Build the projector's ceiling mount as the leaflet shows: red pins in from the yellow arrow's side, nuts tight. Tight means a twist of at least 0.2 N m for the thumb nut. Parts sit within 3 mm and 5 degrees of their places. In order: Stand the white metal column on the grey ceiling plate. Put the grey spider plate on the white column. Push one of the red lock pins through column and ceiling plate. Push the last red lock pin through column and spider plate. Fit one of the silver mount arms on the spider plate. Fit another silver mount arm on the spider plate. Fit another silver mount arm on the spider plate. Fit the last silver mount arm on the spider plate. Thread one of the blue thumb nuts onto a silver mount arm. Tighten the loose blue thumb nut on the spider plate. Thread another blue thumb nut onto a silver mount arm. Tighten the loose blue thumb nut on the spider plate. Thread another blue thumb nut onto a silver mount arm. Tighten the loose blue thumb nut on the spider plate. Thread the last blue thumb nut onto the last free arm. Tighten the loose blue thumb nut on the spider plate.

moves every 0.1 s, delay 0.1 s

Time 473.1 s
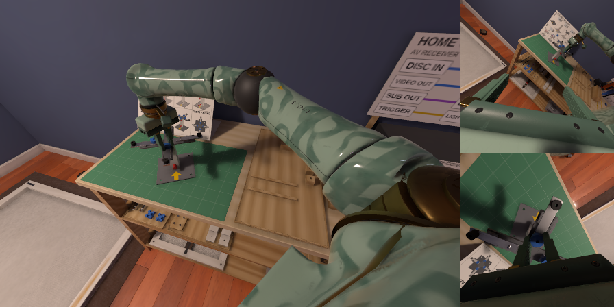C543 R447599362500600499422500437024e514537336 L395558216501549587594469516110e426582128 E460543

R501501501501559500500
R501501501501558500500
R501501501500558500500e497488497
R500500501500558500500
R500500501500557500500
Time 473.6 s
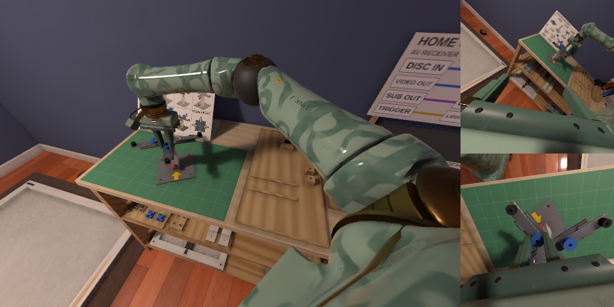C543 R447599362500600499408500538024e512531335 L395558216501549587594469516110e426582128 E460543

R501500501501549500500
R501500501501539500500
R501500501500522500500
R501500501500508500500
hold
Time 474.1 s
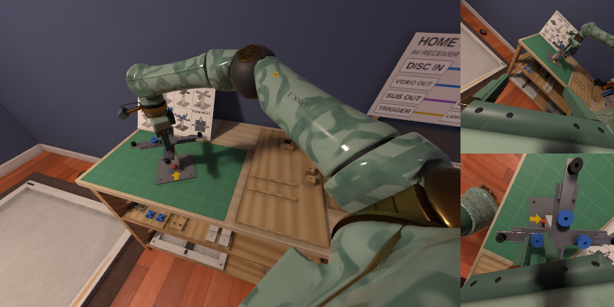C543 R447599362500600499452501588024e512529334 L395558216501549587594469516110e426582128 E460543

hold
R500500500501499500513
hold
hold
R500500500
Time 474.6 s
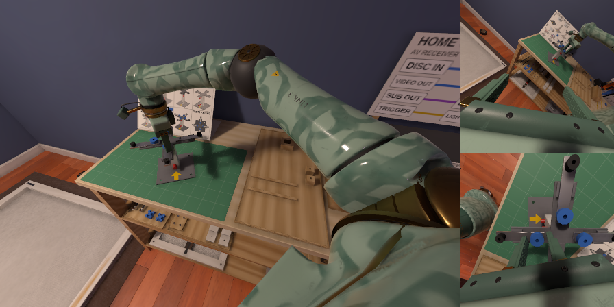C543 R447599362500600500453500588037e512529334 L395558216501549587594469516110e426582127 E460543

R500500499500497500500
R500500499500485500500
R501499500500470500500
R501499500500456499500
R500500500500447499500e500507501
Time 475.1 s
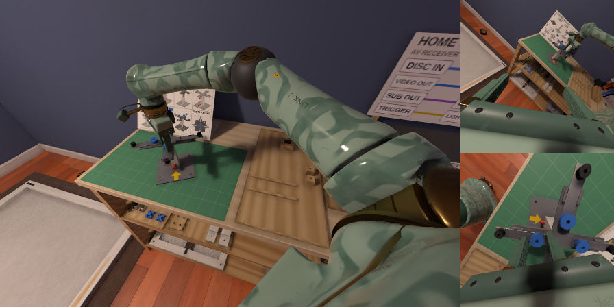C543 R447599362500600500429500570037e513531335 L395558216501549587594469516110e426582128 E460543

R500500500500443500500
R500499499499442500500
R501500500500442500500
R500500500500442500500
R500500499500442500500
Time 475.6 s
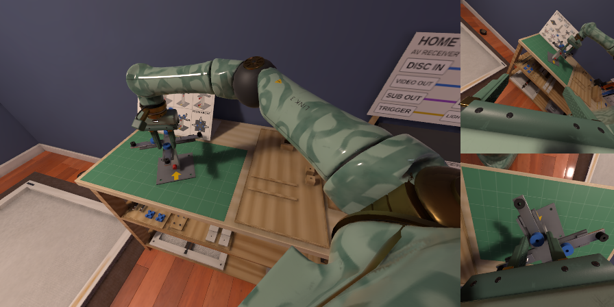C543 R447599362500600500407500463037e514536336 L395558216501549587594469516110e426582127 E460543

R500500499500442500500e501507501
R501500500500442500500
R501500500500442500500
R500500500500442500500
R500499500501442500500
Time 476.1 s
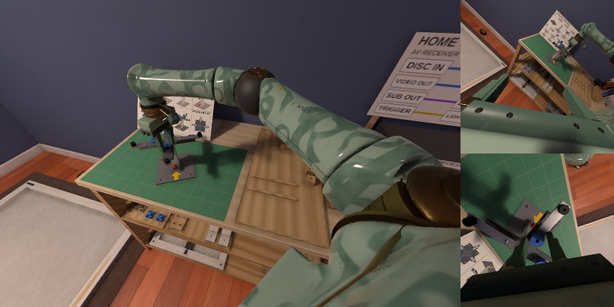C543 R447599362500600499488499401037e514541337 L395558216501549587594469516110e426582127 E460543

R500499499501442500500
R500500499500442500500
R500500500500442500500e498506499
R500500500500442500500
R500499499501442500500
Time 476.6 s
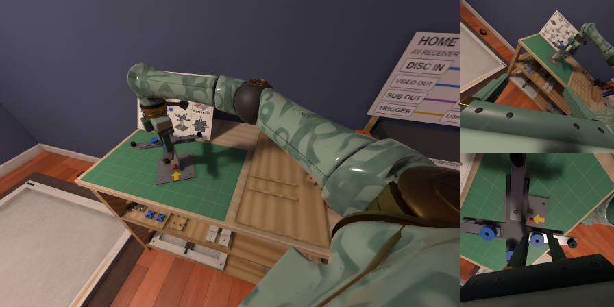C543 R447599362500600499574499433037e514546337 L395558216501549587594469516110e426582127 E460543

R500500499501442500500
R500499500500442500500
R500500500500442500500
R500500500500442500500
R501500500500443500500
